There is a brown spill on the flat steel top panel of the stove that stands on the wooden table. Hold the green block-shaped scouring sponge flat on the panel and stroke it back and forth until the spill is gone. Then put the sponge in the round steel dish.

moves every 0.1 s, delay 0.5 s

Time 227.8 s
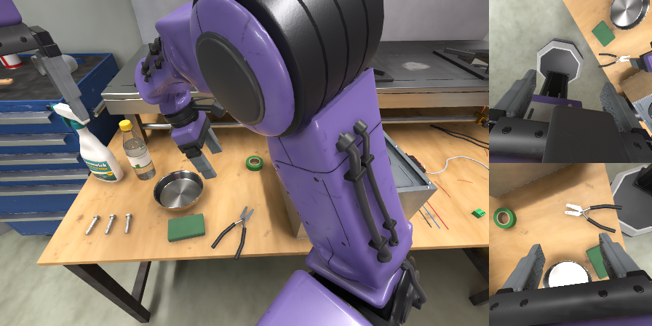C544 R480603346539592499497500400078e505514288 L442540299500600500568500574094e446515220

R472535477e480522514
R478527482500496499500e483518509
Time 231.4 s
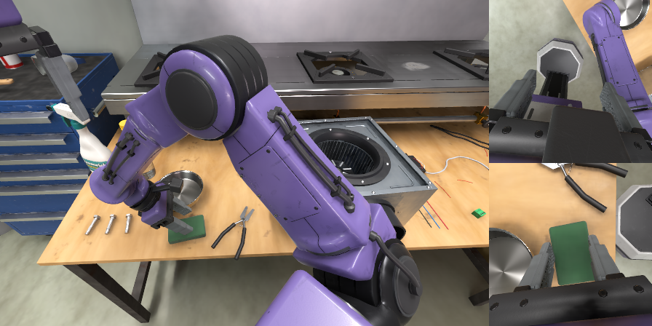C544 R463632331549587511522500402049e495528304 L442540299500600500568500574094e446515220

hold
hold
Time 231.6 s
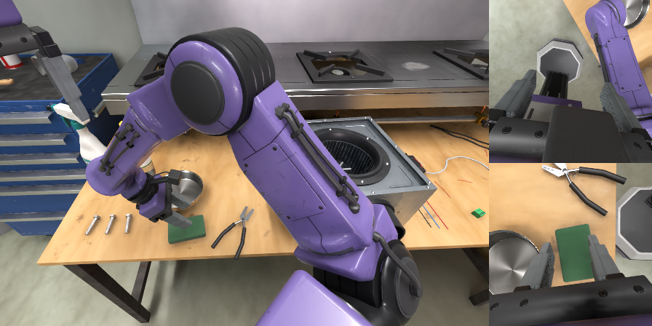C544 R463630332549587511522500402049e495527304 L442540299500600500568500574094e446515220

R500503498500499500525
R501506495
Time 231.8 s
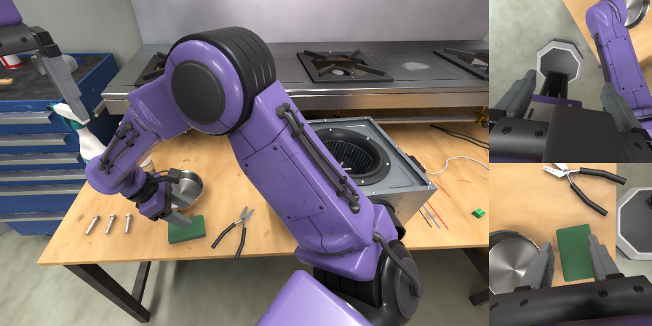C544 R463630332549586511522500402049e496527304 L442540299500600500568500574094e446515220

R501510494500498500500
R501514494
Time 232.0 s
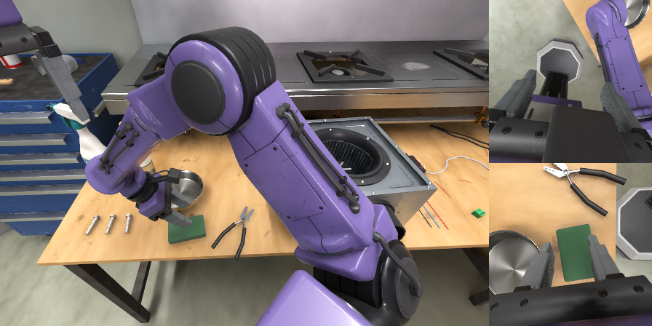C544 R463630332549586511522500402049e495527304 L442540299500600500568500574094e446515220

R500520496
R500524498
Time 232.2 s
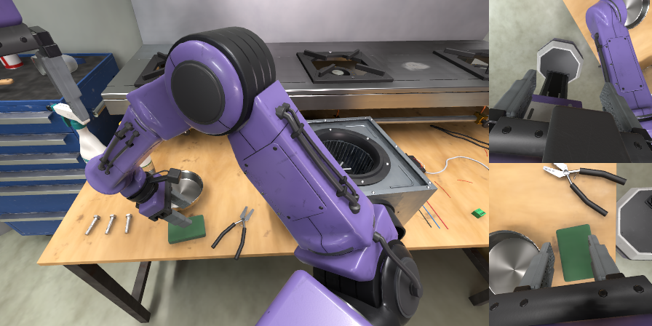C544 R463630331549586511522500402074e495527304 L442540299500600500568500574094e446515220

R500526499
R500524500
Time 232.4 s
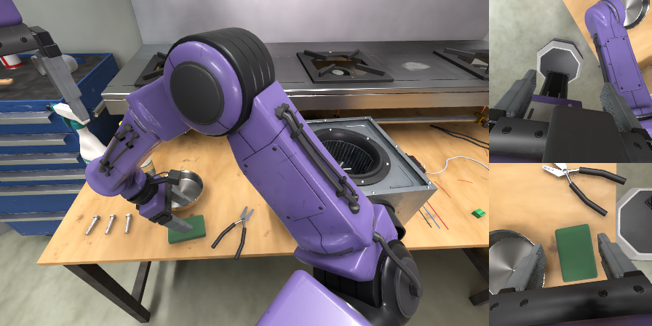C544 R464631331549586511523500403074e495527304 L442540299500600500568500574094e446515220

R500519499
R500514499
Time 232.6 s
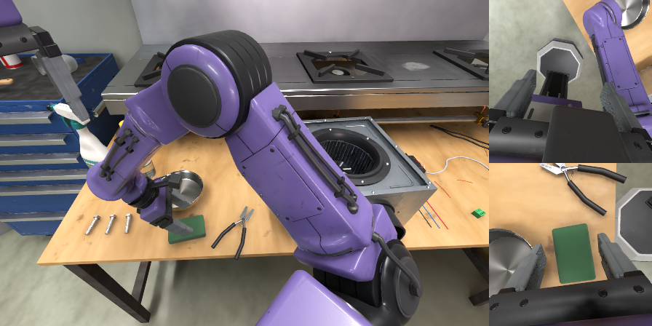C544 R464635330549586512523500403074e494528304 L442540299500600500568500574094e446515220

R500508500
hold
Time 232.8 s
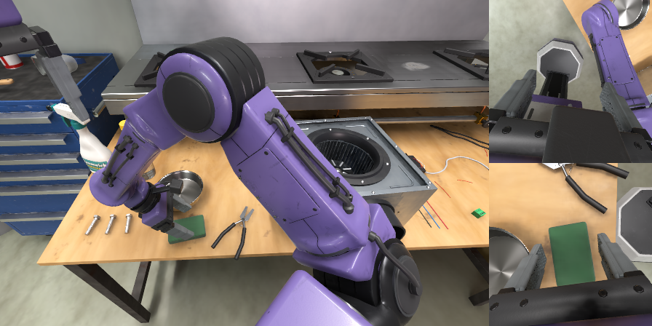C544 R464639330549586512523500403074e492530304 L442540299500600500568500574094e446515220

hold
R500501500500500501474
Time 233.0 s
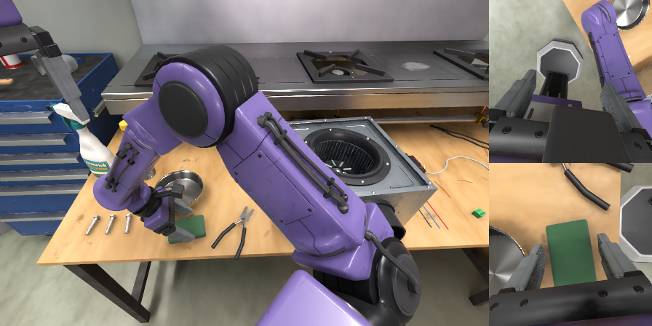C544 R464642330549586512523500403074e491532305 L442540299500600500568500574094e446515220

hold
hold
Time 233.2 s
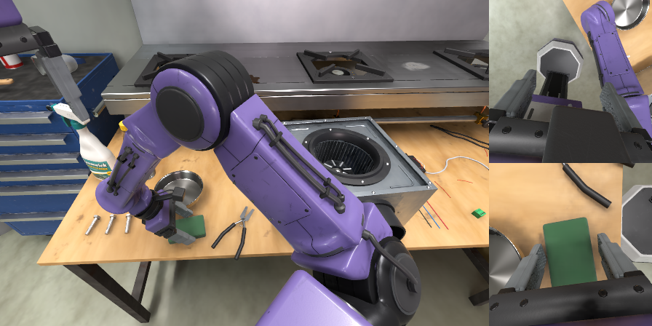C544 R464643330549586512523500403074e490533305 L442540299500600500568500574094e446515220

hold
R501500500500500500497
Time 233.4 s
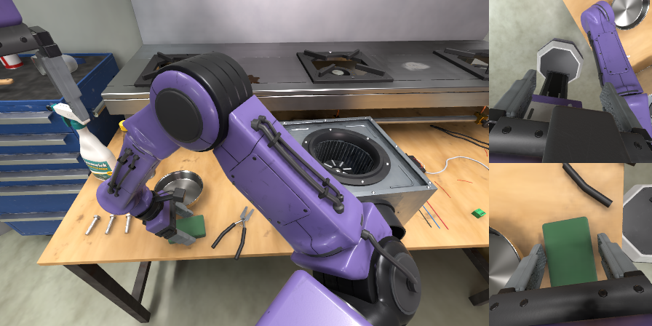C544 R464644330549586512524500403074e490533305 L442540299500600500568500574094e446515220

hold
hold
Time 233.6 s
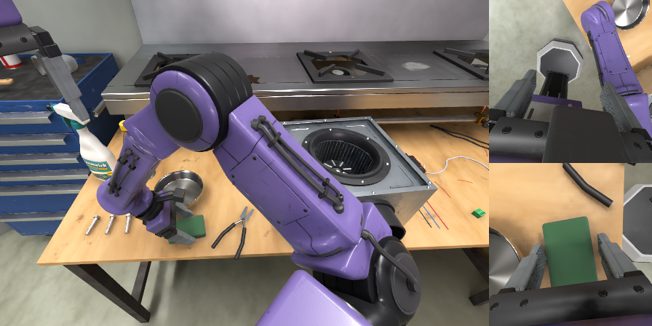C544 R464644330548587512524500403049e490533305 L442540299500600500568500574094e446515220

hold
hold
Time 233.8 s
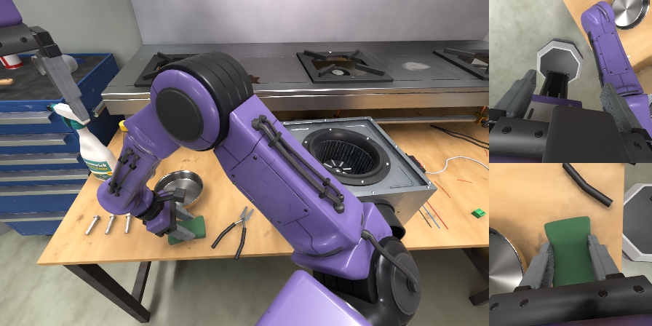C544 R464644330548587512524500403049e490533306 L442540299500600500568500574094e446515220

R500489500
R500476501500498500500
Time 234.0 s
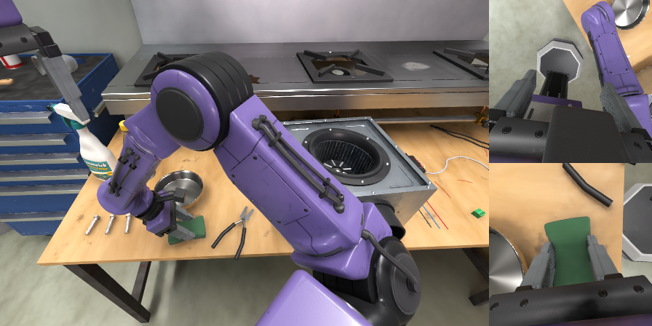C544 R464644330548587512524500403047e490533305 L442540299500600500568500574094e446515220

R502457503500494500500
R505443508500490500500
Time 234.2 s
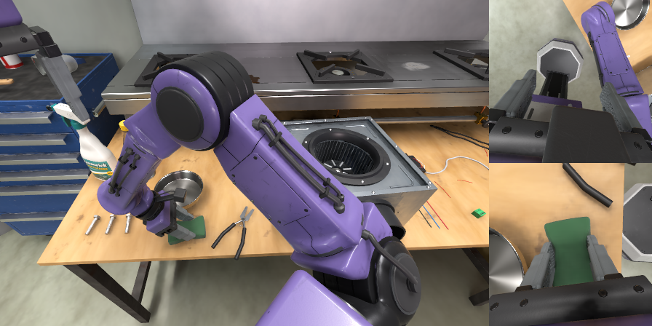C544 R464644330548587512524500403047e490533305 L442540299500600500568500574094e446515220

R513439519500484500500
R521442531500480500500
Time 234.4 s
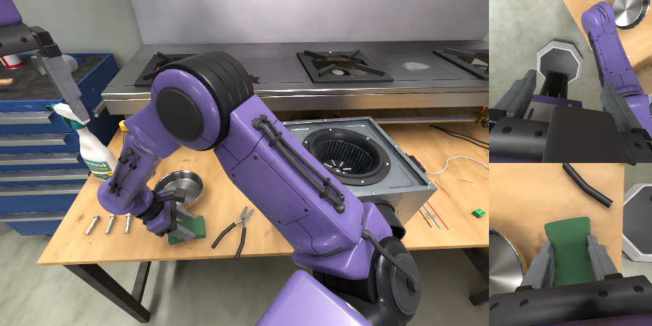C544 R464642330549587512524500403047e490533305 L442540299500600500568500574094e446515220

R528448541500476499500
R532452547500475499500e556476510
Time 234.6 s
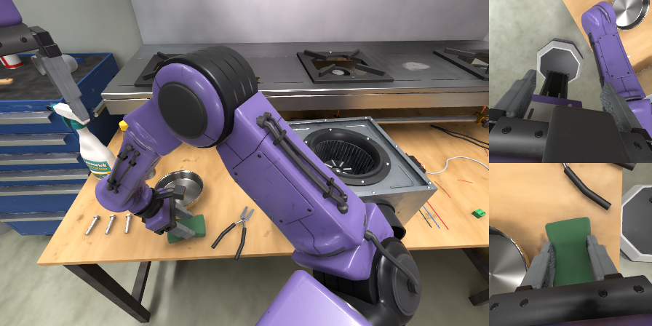C544 R464638330548587513525500403047e493530304 L442540299500600500568500574094e446515220

R533453549500474499500
R534454549500474499500
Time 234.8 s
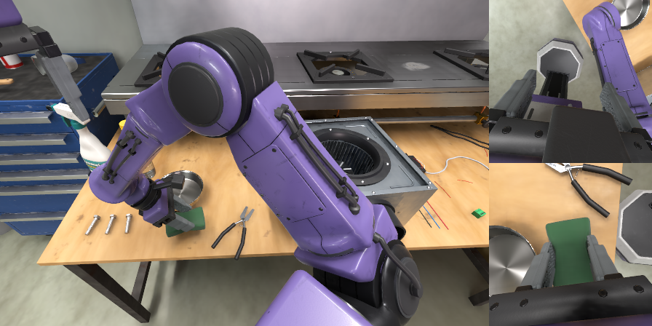C544 R465628332547587516532500405047e498524303 L442540299500600500568500574094e446515220

R534454549501474499500
R533455548501475500500
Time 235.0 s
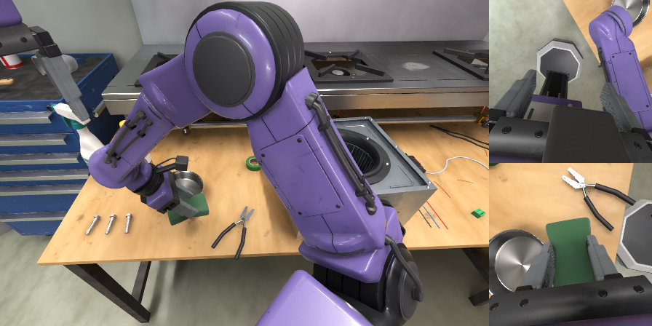C544 R469620338544587522543500410047e506519303 L442540299500600500568500574094e446515220

R532458546501476500500
R529460543500478499500e564508517
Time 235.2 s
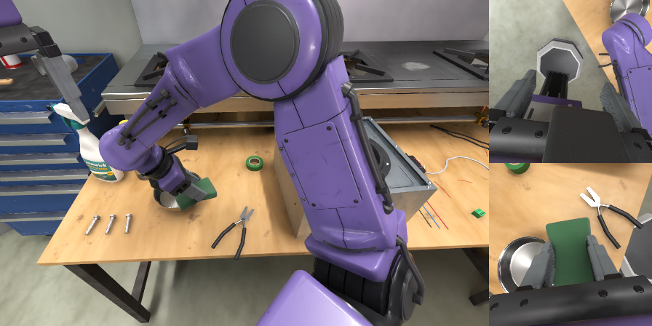C544 R474612345541587527556500417047e515516305 L442540299500600500568500574094e446515220

R527463540500479499500e574529538
R526464539500480499500e578550553
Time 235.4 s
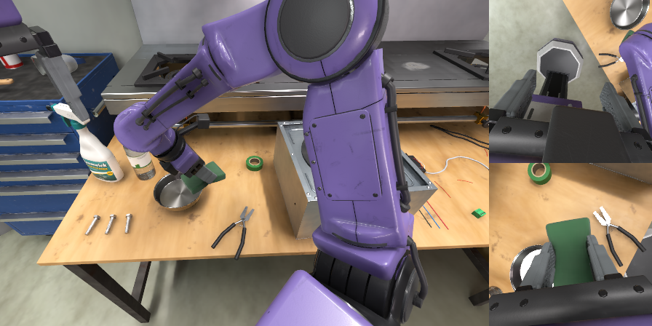C544 R479605353537587533567500426047e525513306 L442540299500600500568500574094e446515220

R526465540501480500500e575564555
R528464545501479500500e564570546
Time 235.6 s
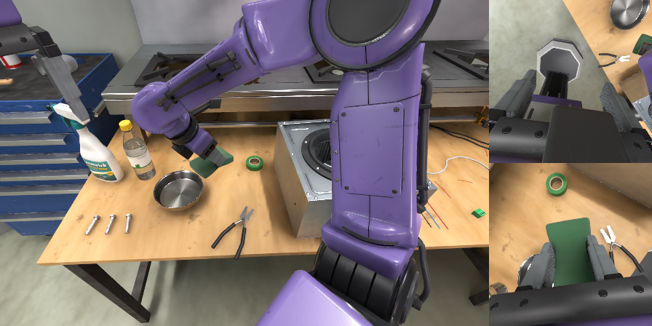C544 R486597362530587539578501438047e535513308 L442540299500600500568500574094e446515220

R530464550502477500500e551571537
R531465555501476500500e538571531
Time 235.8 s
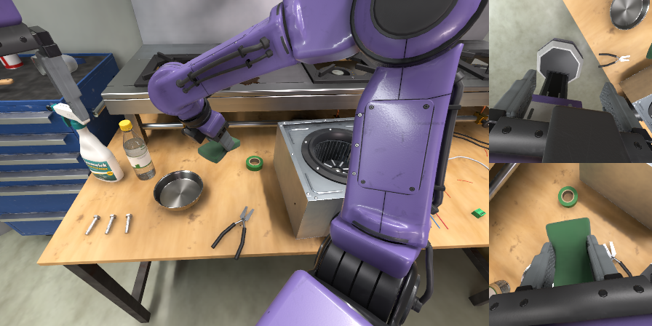C544 R489592367527587541583500445047e545515312 L442540299500600500568500574094e446515220

R532469559501476500500e526565526
R532475563501477499500e515556521
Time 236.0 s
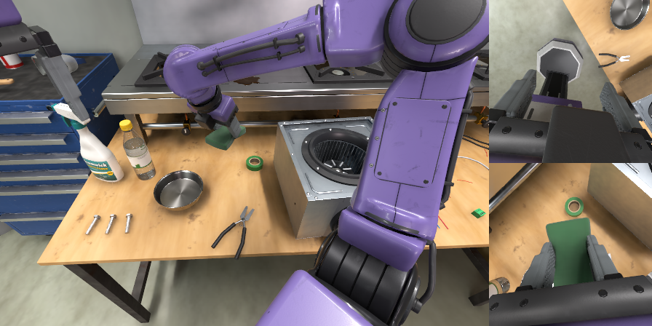C544 R492587373523587543589499455047e558524321 L442540299500600500568500574094e446515220

R532482566501478499500e507541515
R530489568501482499500e499525511
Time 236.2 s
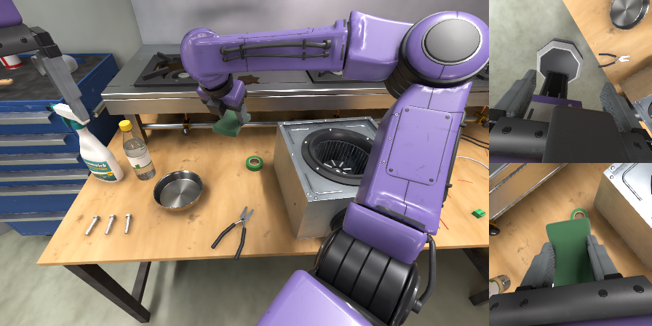C544 R498579382515587547595500469047e567535327 L442540299500600500568500574094e446515220

R528494569501487500500
R525499570501492500500
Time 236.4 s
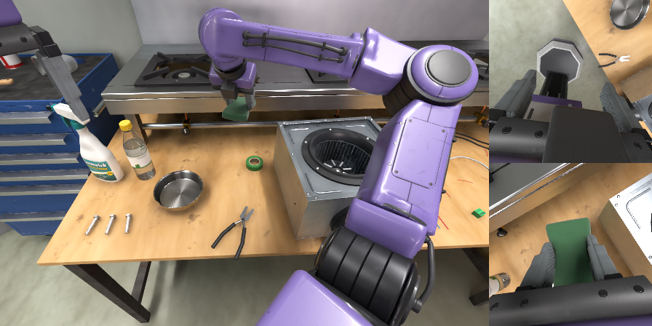C544 R501575388510587548598500479047e572546332 L442540299500600500568500574094e446515220

R523502570
R518506565
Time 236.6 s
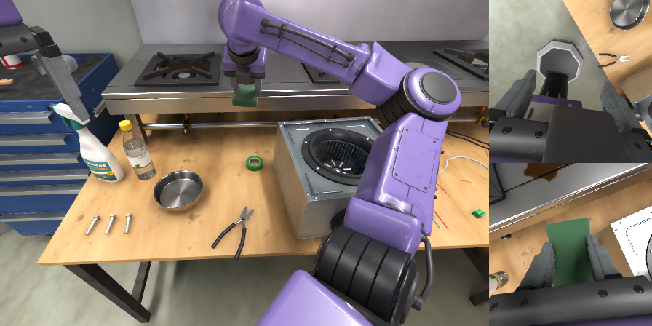C544 R506572398504587549600500492047e573553335 L442540299500600500568500574094e446515220

R513509558
R507511546
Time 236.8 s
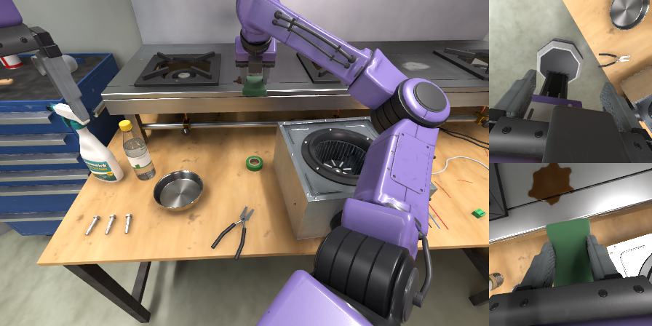C544 R510571409500587549600500500047e572556336 L442540299500600500568500574094e446515220

R503511535
R500508522
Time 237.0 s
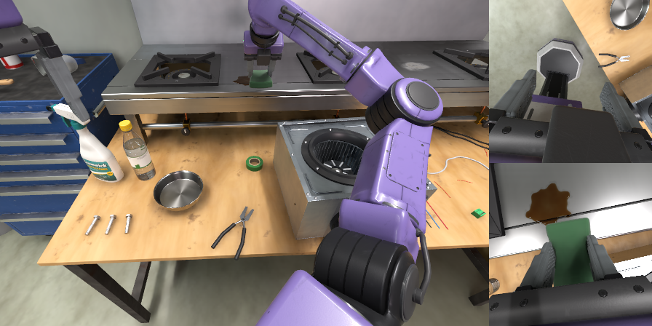C544 R514571420499587549600500504047e569555337 L442540299500600500568500574094e446515220

hold
hold
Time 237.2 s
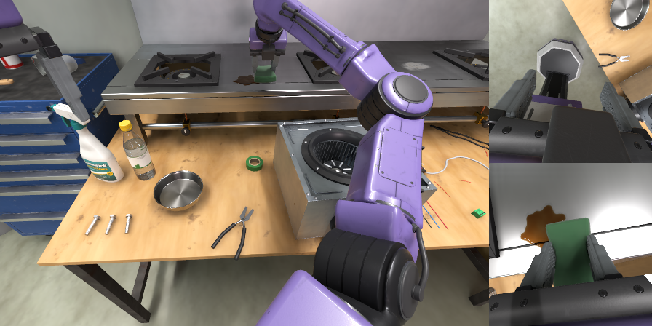C544 R517573430498587549600500504047e564553339 L442540299500600500568500574094e446515220

hold
hold
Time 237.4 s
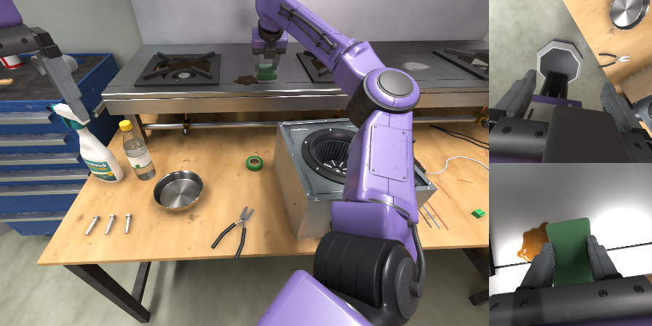C544 R518575436498587549600500504047e560552340 L442540299500600500567500574094e446515220

R499500500
hold
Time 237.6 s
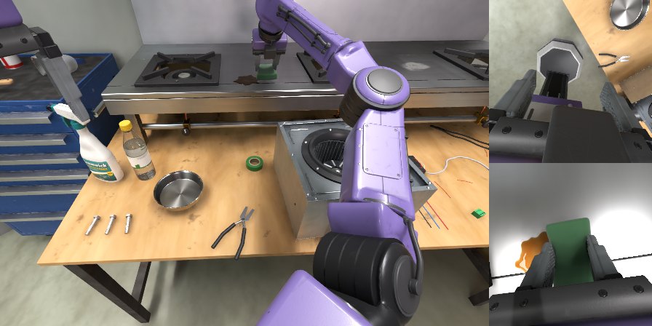C544 R518576438498587549600500504047e558552341 L442540299500600500568500574094e446515220

R500504500
R501513501
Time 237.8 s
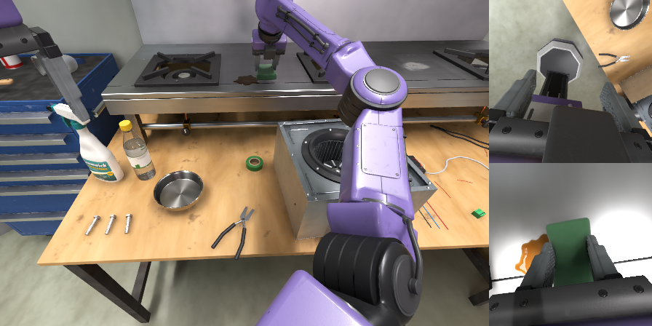C544 R518576439498587550600500504047e558552341 L442540299500600500568500574094e446515220

R502519502
R502520502
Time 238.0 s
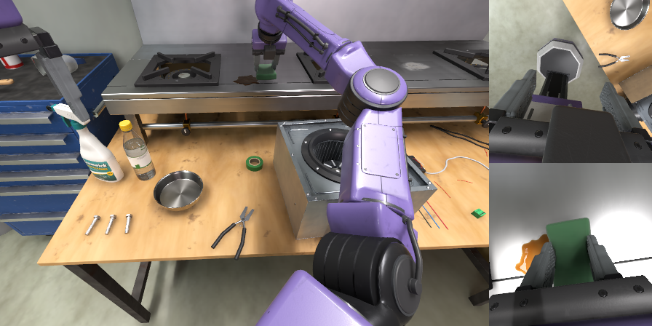C544 R518576439498587550600500504047e558552341 L442540299500600500568500574094e446515220

R498515502
R489509500
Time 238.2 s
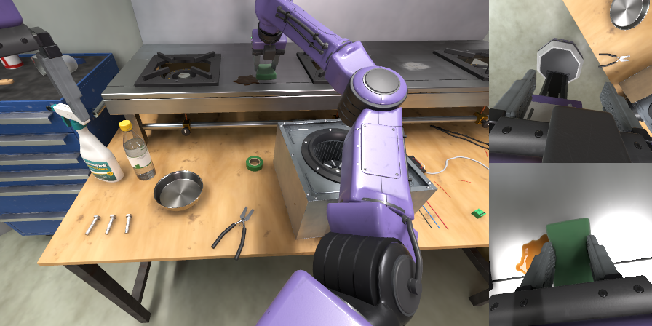C544 R518576439498587550600500504047e558552341 L442540299500600500568500574094e446515220

R477505499
R462503499
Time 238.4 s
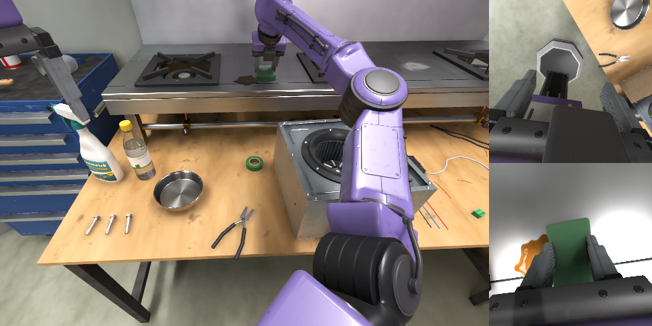C544 R518579439498587550600500504047e559553341 L442540299500600500568500574094e446515220

R451503499
R445502499
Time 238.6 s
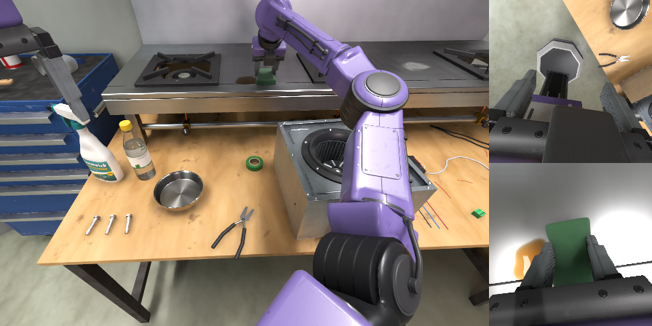C544 R518581440498587550600500504047e559554341 L442540299500600500568500574094e446515220

R446502498
R454502498
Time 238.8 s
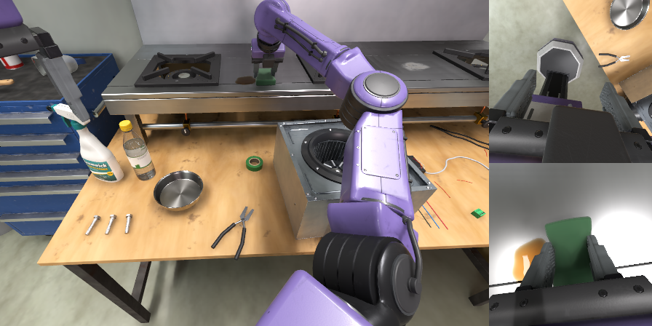C544 R516582440498586550600500504047e558554342 L442540299500600500568500574094e446515220

R470502498
R493502498
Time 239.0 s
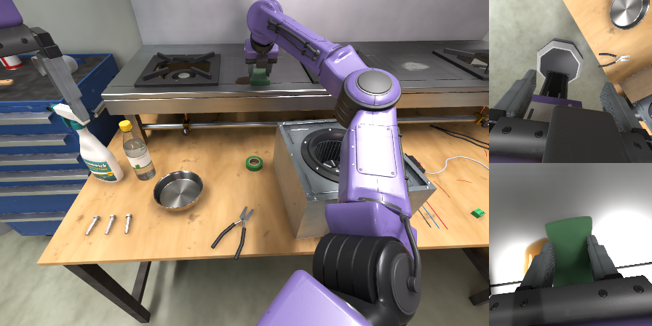C544 R509582439498586550600500504047e553552342 L442540299500600500568500574094e446515220

R518501497
R541501497
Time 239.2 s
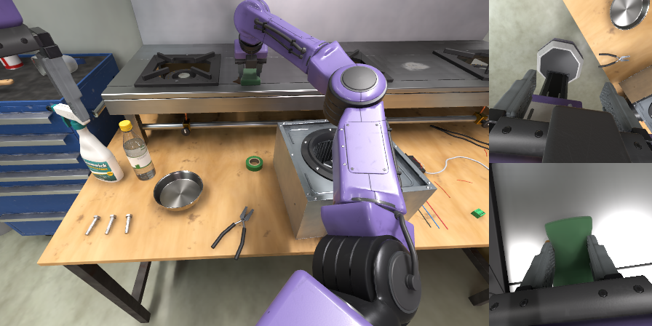C544 R501582439498587550600500504047e547551343 L442540299500600500567500574094e446515220

R553501497
R551502497
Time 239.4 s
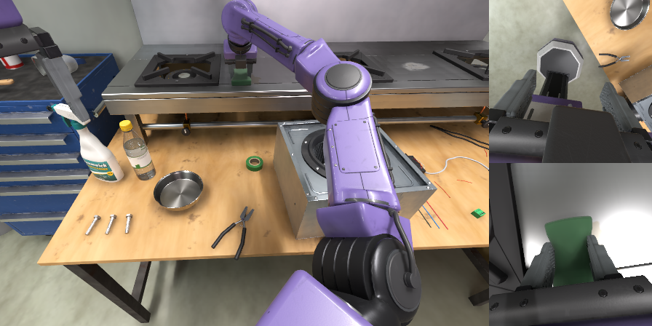C544 R495582439499587550600499504047e542550343 L442540299500600500567500574094e446515220

R535502496
R509502497e510506499
